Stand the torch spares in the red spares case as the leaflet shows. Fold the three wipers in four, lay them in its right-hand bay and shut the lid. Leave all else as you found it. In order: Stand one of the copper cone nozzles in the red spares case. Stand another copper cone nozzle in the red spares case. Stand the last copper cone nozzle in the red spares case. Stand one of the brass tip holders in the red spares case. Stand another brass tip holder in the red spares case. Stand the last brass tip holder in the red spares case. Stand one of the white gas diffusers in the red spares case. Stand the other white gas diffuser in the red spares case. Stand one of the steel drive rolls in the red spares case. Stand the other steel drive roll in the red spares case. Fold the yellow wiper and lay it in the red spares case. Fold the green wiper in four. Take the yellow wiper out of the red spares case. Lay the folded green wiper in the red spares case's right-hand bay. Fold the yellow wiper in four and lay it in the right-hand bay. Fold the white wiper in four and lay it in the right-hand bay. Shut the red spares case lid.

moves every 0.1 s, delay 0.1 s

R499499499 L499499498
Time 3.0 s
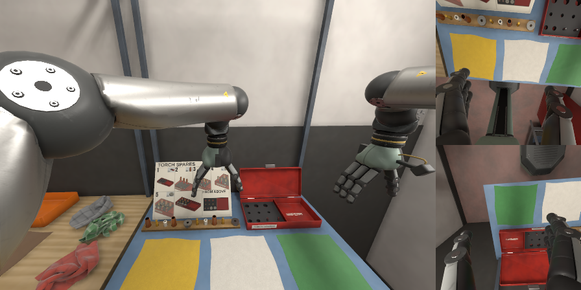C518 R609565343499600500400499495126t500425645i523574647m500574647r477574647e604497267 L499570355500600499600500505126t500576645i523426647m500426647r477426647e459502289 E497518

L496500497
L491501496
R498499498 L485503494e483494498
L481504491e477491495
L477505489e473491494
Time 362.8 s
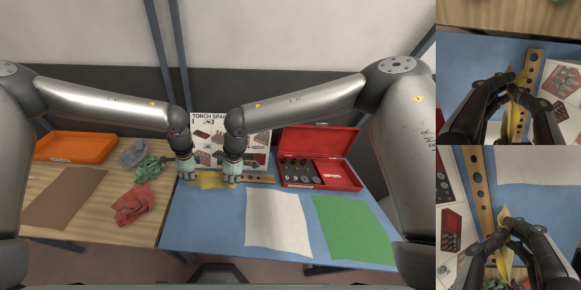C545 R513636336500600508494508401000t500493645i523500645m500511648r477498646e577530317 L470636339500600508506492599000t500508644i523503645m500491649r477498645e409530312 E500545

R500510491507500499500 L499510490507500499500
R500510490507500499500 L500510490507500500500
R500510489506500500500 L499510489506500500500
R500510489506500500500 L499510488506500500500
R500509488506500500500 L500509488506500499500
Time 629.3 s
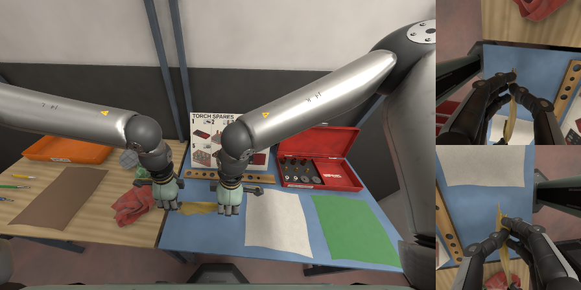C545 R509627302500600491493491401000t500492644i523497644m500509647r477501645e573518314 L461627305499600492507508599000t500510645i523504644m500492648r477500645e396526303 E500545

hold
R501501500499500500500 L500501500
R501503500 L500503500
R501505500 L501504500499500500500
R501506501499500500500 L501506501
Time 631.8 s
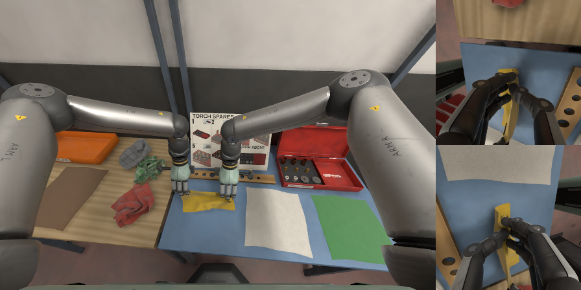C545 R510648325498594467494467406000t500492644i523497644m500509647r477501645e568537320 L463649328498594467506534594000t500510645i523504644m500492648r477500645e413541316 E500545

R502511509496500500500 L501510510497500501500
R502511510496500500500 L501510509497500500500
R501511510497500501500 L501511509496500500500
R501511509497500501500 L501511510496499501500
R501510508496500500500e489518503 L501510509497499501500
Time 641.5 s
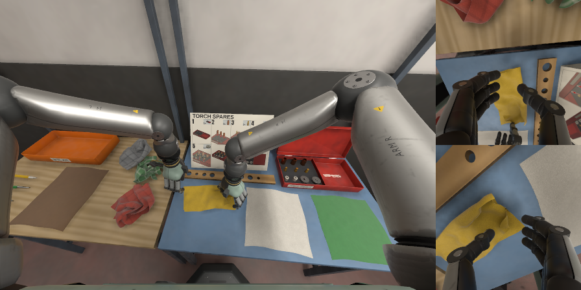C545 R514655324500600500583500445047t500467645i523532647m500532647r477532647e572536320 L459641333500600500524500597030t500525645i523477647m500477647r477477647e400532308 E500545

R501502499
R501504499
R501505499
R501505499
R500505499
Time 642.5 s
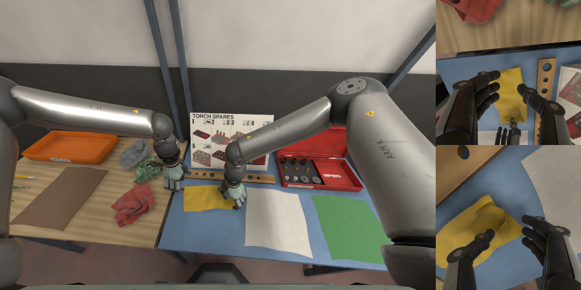C545 R514660325500600500583500445047t500467645i523532647m500532647r477532647e571540321 L459641333500600500524500597030t500525645i523477647m500477647r477477647e400532308 E500545

R501505499e502511501
R501504499e502511501
R501502500e502506501
R500501499500500500500e500504501
Re499502500
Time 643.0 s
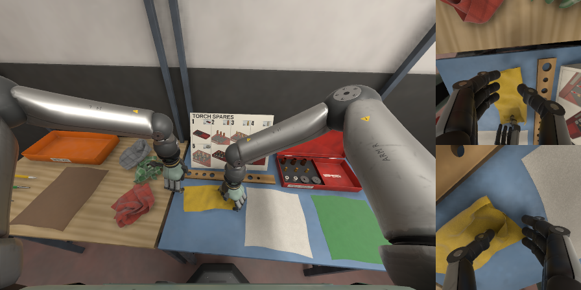C545 R515663325500600500583500445047t500467645i523532647m500532647r477532647e572544321 L459641333500600500524500597030t500525645i523477647m500477647r477477647e400532308 E500545

hold
hold
hold
hold
Rt500504500i500496500m500497500r500496500
Rt500505500i500494500m500495500r500494500
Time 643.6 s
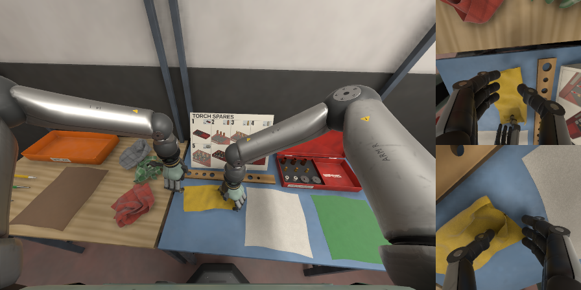C545 R514662325500600500583500445047t500467645i523531647m500532647r477531647e572543321 L459640333500600500524500597030t500525645i523477647m500477647r477477647e400532308 E500545

Rt500505500
Rt500505500i500494500m500495500r500494500
Rt500505500i500494500m500495500r500494500
Rt500505500i500494500m500495500r500494500
Rt500505500i500494500m500495500r500494500
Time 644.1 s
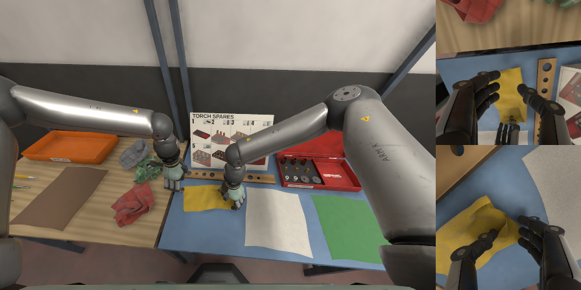C545 R514662325500600500583500445032t500474645i523522647m500524646r477522647e572543321 L459640333500600500524500597030t500525645i523477647m500477647r477477647e400532308 E500545

Rt500505500i500494500m500495500r500494500
Rt500505500i500494500m500495500r500494500
Rt500505500i500494500m500495500r500494500
Rt500505500i500494500m500495500r500494500
Rt500505500i500494500m500495500r500494500
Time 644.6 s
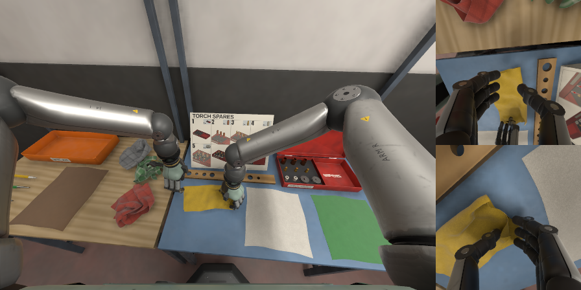C545 R514662325500600500583500445019t500480645i523514647m500517647r477514647e572543321 L459640333500600500524500597030t500525645i523477647m500477647r477477647e400532308 E500545

Rt500505500i500494499m500495500r500494499
Rt500505500i500494499m500495500r500494499
Rt500505500i500494500m500495500r500494500
Rt500505500i500495500m500495500r500495500
Rt500505500i500495500m500495500r500495500
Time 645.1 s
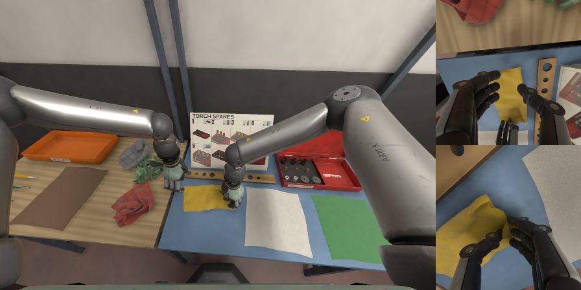C545 R514662325500600500583500445006t500487645i523506647m500510647r477506647e572543321 L459640333500600500524500597030t500525645i523477647m500477647r477477647e400532308 E500545

Rt500505500i500494500m500495500r500494500
Rt500505500m500495500
Rt500505500m500495500
Rt500506500m500494500
Rt500505499m500492499
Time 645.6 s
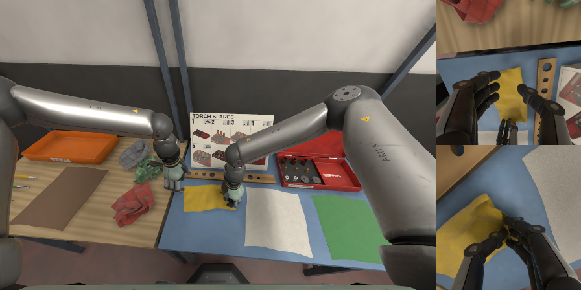C545 R514662325500600500583500445000t500491646i523500647m500508649r477500647e572543321 L459640333500600500524500597030t500525645i523477647m500477647r477477647e400532308 E500545

Rt500506497i500498499m500495497r500498499
Rt500510495i500496498m500492496r500497498
Rt500512494i500495497m500491495r500496497
Rr500497498
Ri500498499
Rr500499500
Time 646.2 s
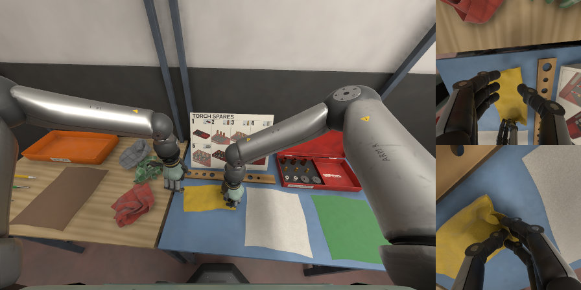C545 R514662325500600500583500445000t500492646i523496645m500509648r477496644e572543321 L459640333500600500524500597030t500525645i523477647m500477647r477477647e400532308 E500545

hold
hold
hold
hold
hold
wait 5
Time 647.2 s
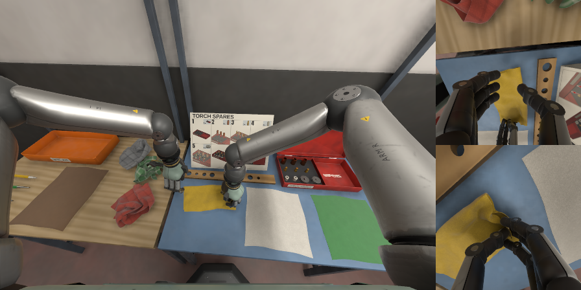C545 R514662325500600500583500445000t500493645i523496645m500509648r477496644e572543321 L459640333500600500524500597030t500525645i523477647m500477647r477477647e400532308 E500545

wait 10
R501499498
R501498498501501501500
R501498498502502502500
R501498497502503502500
R502497496502503503500
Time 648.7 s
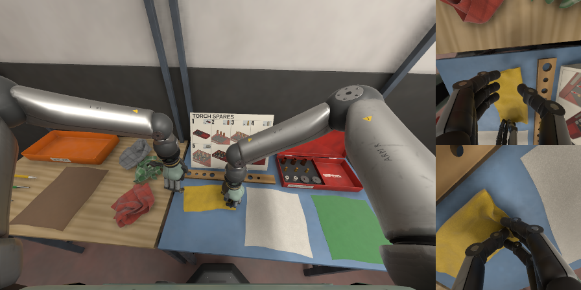C545 R515662324498600502582502443000t500493645i523496645m500510648r477496644e574543321 L459640333500600500524500597030t500525645i523477647m500477647r477477647e400532308 E500545

R502497495503503504500
R503497495503504504500
R503497494503504504500
R502498494503504504500
R502498494503504504500
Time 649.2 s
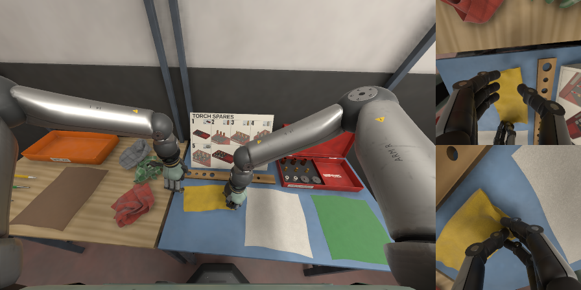C545 R515661322491599507578511438000t500493645i523496645m500510648r477496644e581544320 L459640333500600500524500597030t500525645i523477647m500477647r477477647e400532308 E500545

R502498495504503504500
R502499495504503504500
R502499495504504504500
R502499495504504504500
R502500495504503504500
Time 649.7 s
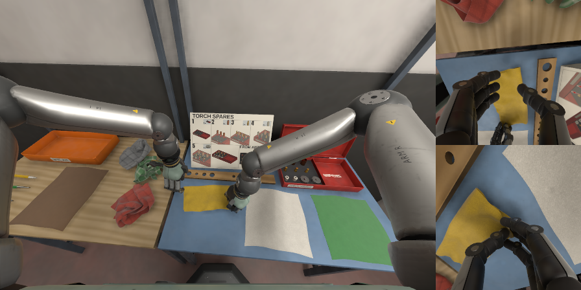C545 R516660320485598515572521434000t500493645i523496645m500510648r477496644e587545318 L459640333500600500524500597030t500525645i523477647m500477647r477477647e400532308 E500545

R502500495504503504500
R502499494503503504500
R502499494503503503500e514511495
R502500495503503503500e514515496
R501500496503503503500e512513496
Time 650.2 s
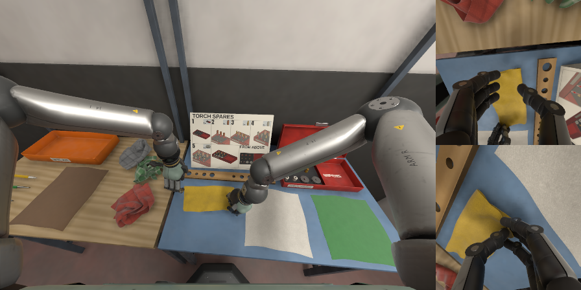C545 R517660318479595522566530431000t500493645i523496645m500510648r477496644e593550316 L459641333500600500524500597030t500525645i523477647m500477647r477477647e400532308 E500545

R500499497502502502500e507508498
R500499498501501501500
R500500499
hold
hold
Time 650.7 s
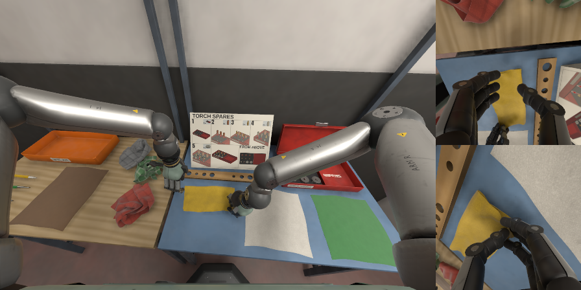C545 R517660317477594525563534431000t500493645i523496645m500510648r477496644e595552315 L459640333500600500524500597030t500525645i523477647m500477647r477477647e400532308 E500545

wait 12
R501499498t500508496i500501500m500490496r500501500
R501499498499500499500t500500498i500509502m500497498r500509502
R501499498498500498500t500490499i500516501m500507498r500520502
R500499498497500497500t500485500i500521501m500511498r500518501
R501499498497500497500t500484501m500513499r500517501
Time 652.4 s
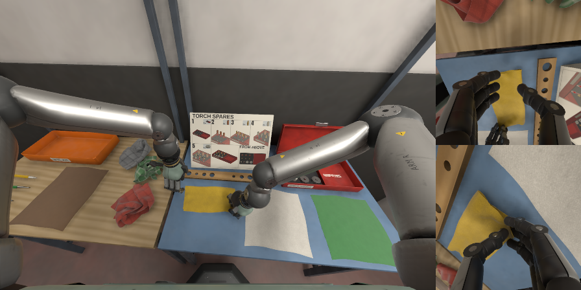C545 R517660317480595522564530430008t500487644i523508645m500513647r477510646e593551316 L459640333500600500524500597030t500525645i523477647m500477647r477477647e400532308 E500545

R501499498496500497500t500490501i500513501m500508500r500511501
R502499497495500496500
R502500496495500495500
R502500497495500495500
R502500497494500495500r500501500
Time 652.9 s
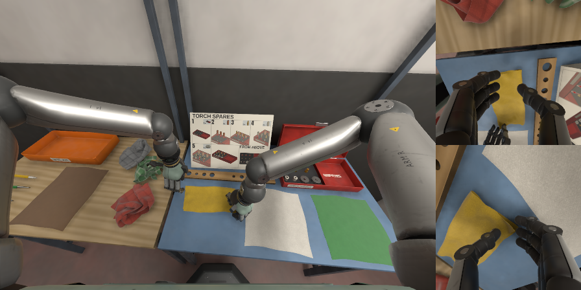C545 R519660316487598514566519428026t500477645i523520646m500521647r477520647e588549318 L459640333500600500524500597030t500525645i523477647m500477647r477477647e400532308 E500545

R502500497494500495500
R502500496494500494500
R503500496495500494500
R503500496495500495500
R503500495494500495500
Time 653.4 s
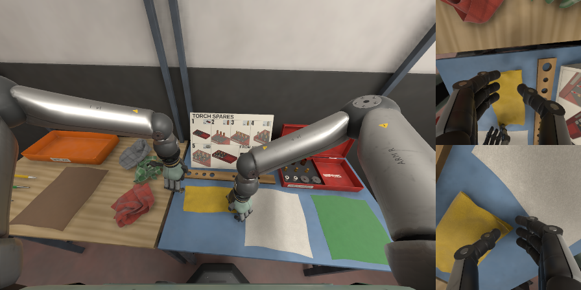C545 R520661314497600503567504426026t500477645i523521646m500521647r477521647e583548320 L459640333500600500524500597030t500525645i523477647m500477647r477477647e400532308 E500545

R504500495495500495500
R505500494495500496500
R505500494496500496500
R505500493496500496500
R505500493496500496500
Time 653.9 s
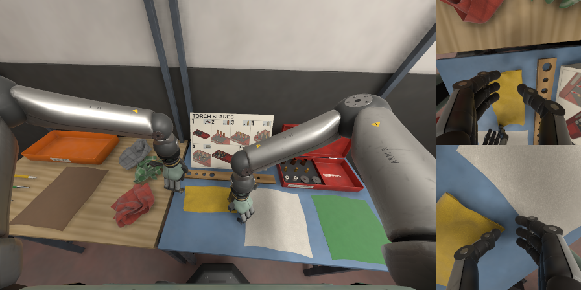C545 R523661311506600494567492426026t500477645i523521646m500521647r477521647e579548321 L459640333500600500524500597030t500525645i523477647m500477647r477477647e400532308 E500545

R505498494497501497500
R504496495497503498500
R503494496498504499500
R502493497500504500500
R502494497500503500500
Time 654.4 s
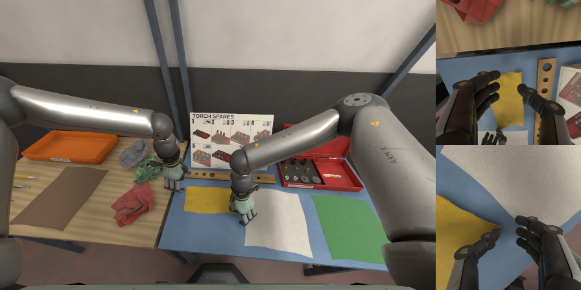C545 R524659309508599490563487423026t500477645i523521646m500521647r477521647e579547320 L459640333500600500524500597030t500525645i523477647m500477647r477477647e400532308 E500545

R502494497500503500500
R501495497500503500500
R500496498500502500500
R500496498500502500500
hold
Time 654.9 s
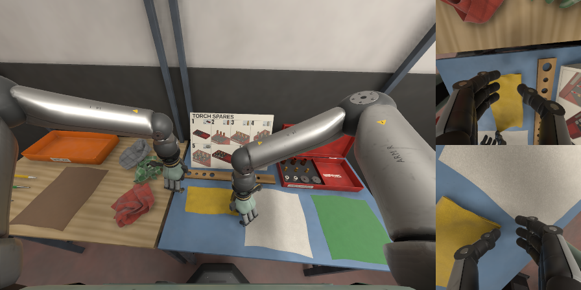C545 R525657308508599489559486421026t500477645i523521646m500521647r477521647e580546320 L459640333500600500524500597030t500525645i523477647m500477647r477477647e400532308 E500545

R501498499
R501499499
hold
hold
R500499499501502500500i500501500 L501499500500501500500r500501500
R499499498501504500500 L502499500500502500500t500497499i500502499m500502499r500503499
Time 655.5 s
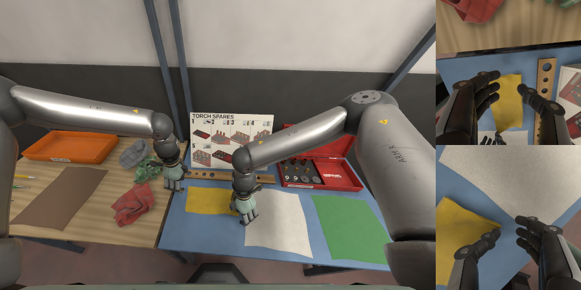C545 R525656308508599489559487420026t500477645i523521646m500521647r477521647e581545320 L459640333500600500524500597030t500525645i523477647m500477647r477477647e400532308 E500545

R498498498501505500500 L504499501500503500500t500500501i500501500m500501500r500501500
R498498498501507500500 L505499501500504499500t500499500r500501500
R498498497501508500500e498498500 L505499501500505499500t500496500i500502500m500502500r500502500
R497497497501509500500 L505499502499506499500t500499500i500500501m500501500r500499500
R496496497502511500500 L506499502499507499500i500500501r500499500
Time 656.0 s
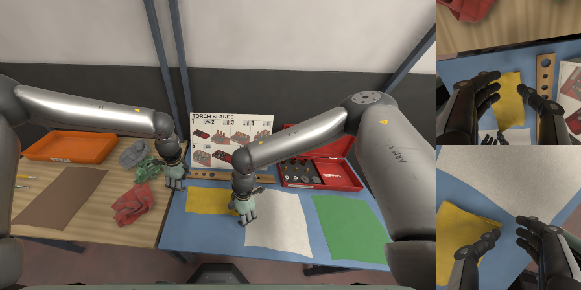C545 R524656307507599490548488413026t500477645i523521646m500521647r477521647e580545320 L461640334501600500531500595026t500523645i523479646m500479646r477479647e402532309 E500545

R495497497502513500500 L507500503500508499500i500499500m500499500r500499500
R495497497502514500500 L509500503500509500500
R495496496502515499500 L509499504499509500500
R495496496503516499500 L510499505499510499500
R493496496503517500500 L510499504500510498500e510497504
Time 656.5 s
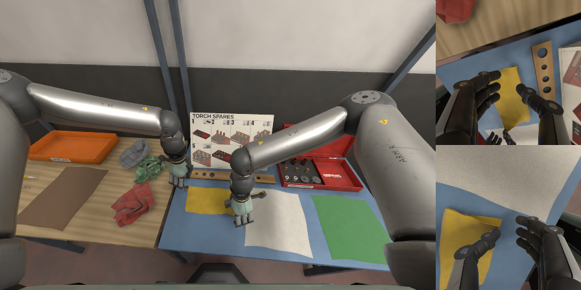C545 R521654306505600492524491403026t500477645i523521646m500521647r477521647e579546320 L465640336502600498546501589027t500523645i523478647m500478646r477478647e406532311 E500545

R492496496503518500500 L510499504500511499500
R493496496503518500500 L510499505499511499500
R493497497503517500500 L510500504499511499500
R493497497503517500500 L510499504499511499500
R492498497502518500500 L510500504499511499500
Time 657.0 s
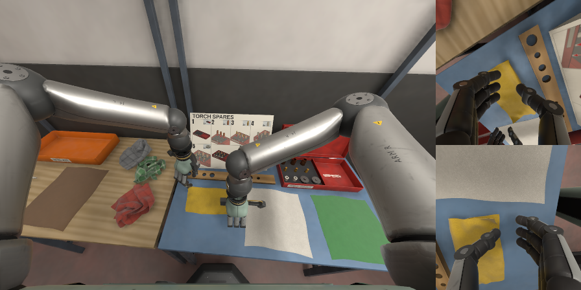C545 R517653304503600497490497401026t500477645i523521646m500521647r477521647e577548321 L471641339504600496564501577027t500523645i523478647m500478646r477478647e412531313 E500545

R491498498502518500500 L510500504499511498500
R491498499502517499500 L510501503500510498500
R492499498500518499500e489501501 L510501503500510499500
R492500498499518499500 L509502503499511499500
R492501500499518499500 L510502502499511499500
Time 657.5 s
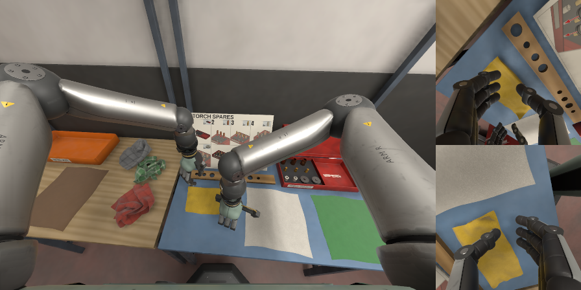C545 R512652304504600497457499410026t500477645i523521646m500521647r477521647e572548322 L476642342505600493578500562027t500523645i523478647m500478646r477478647e418531315 E500545

R491501501499518499500 L510502502500511500500
R491501500499517499500 L510502502500511500500
R491502500498517499500 L510503502499511500500
R490503501498518499500 L510504501499511500500
R489503502499518499500e490500501 L510504501499511500500
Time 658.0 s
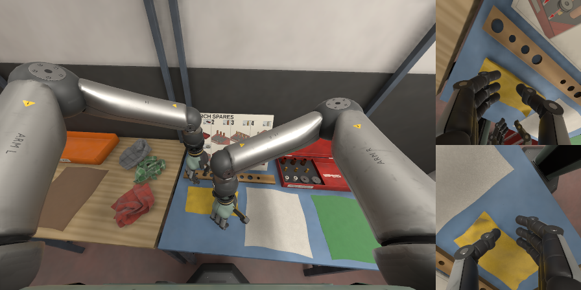C545 R507653304504600493429498429026t500477645i523521646m500521647r477521647e568552322 L481643344504599491590501544027t500523645i523478647m500478646r477478647e425532317 E500545

R489503502499517499500e487491501 L510503501499511499500
R490503502499517499500e491496501 L509503501500511499500
R490503501499518499500 L509504501500511500500
R490502501499518500500 L510505501499510500500
R490503501499518500500 L510505500499510500500
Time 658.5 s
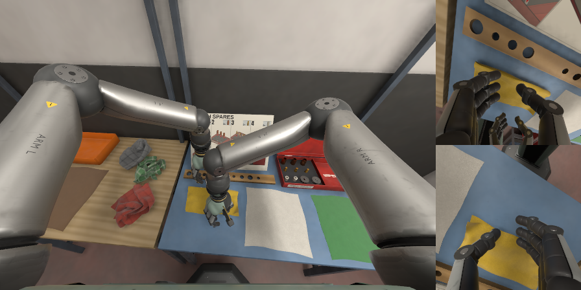C545 R501655306503599489410498457026t500477645i523521646m500521647r477521647e563553323 L487646345502599489597500524027t500523645i523478647m500478646r477478647e433533319 E500545

R491503501499517499500 L509504500500510500500
R491503501499515499500 L509504500500510500500
R491502500499514499500 L507504500499509500500
R492502500499513499500 L507503499499508500500
R493502501499512500500 L506502500500507499500
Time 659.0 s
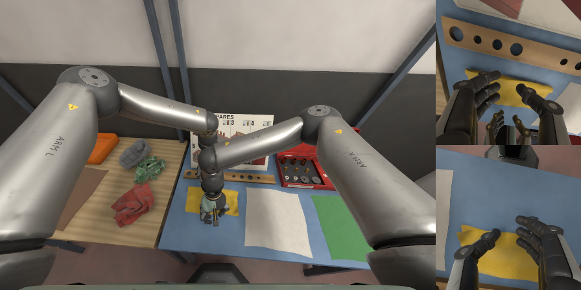C545 R496657307501599486401499486026t500477645i523521646m500521647r477521647e561557323 L491649345500599487600501506027t500523645i523478647m500478646r477478647e440534320 E500545

R494502501499510500500 L506502500500507499500
R495501500499509500500 L505502500500506500500e506509502
R496500499500507500500 L504502499500504500500e504510502
R497500500500505500500 L503501499500503500500e504506501
R497500500500504500500 L502500499500503500500
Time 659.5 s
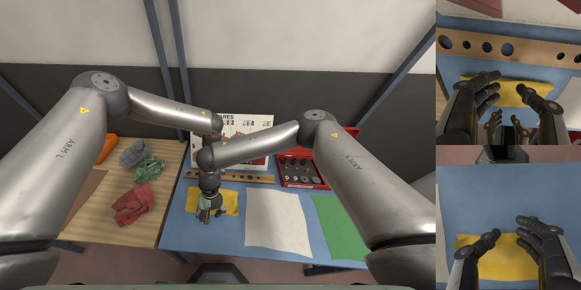C545 R493658307499599485400500503026t500477645i523521646m500521647r477521647e560559322 L494650346500599486600500496027t500523645i523478647m500478646r477478647e442537320 E500545

R499500499500503500500
hold
hold
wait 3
L499500499
hold
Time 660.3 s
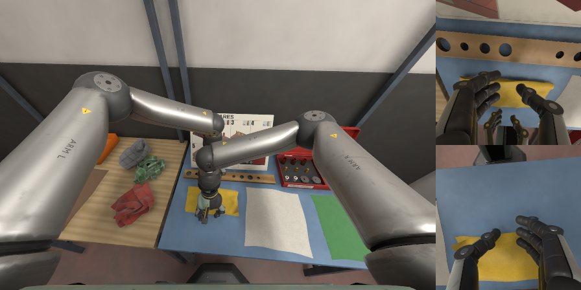C545 R492658307499599484400500507026t500477645i523521646m500521647r477521647e560560323 L494650346499599486600500494027t500523645i523478647m500478646r477478647e442537320 E500545

hold
hold
R500503500
R499506500
R499507500500499499500
R499506500
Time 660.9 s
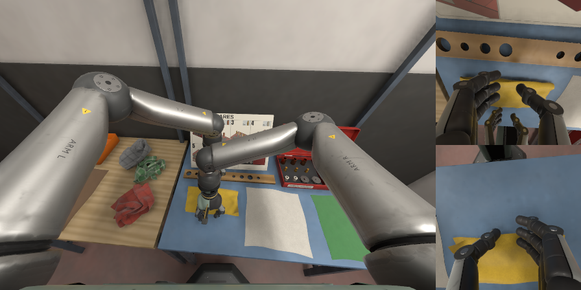C545 R492660308499599484400500506026t500477645i523521646m500521647r477521647e559561322 L494650346499599486600500494027t500523645i523478647m500478646r477478647e442537320 E500545

R500503500
R500501499e499498500
hold
hold
R501499499
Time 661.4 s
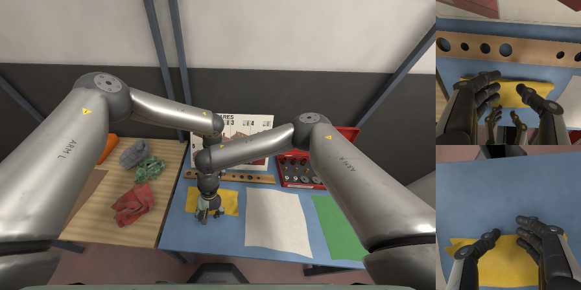C545 R492662308500599484400501506026t500477645i523521646m500521647r477521647e558561322 L494651346499599486600500494027t500523645i523478647m500478646r477478647e442537320 E500545

hold
R500500499
R500501499
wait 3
R500500499
R500501500
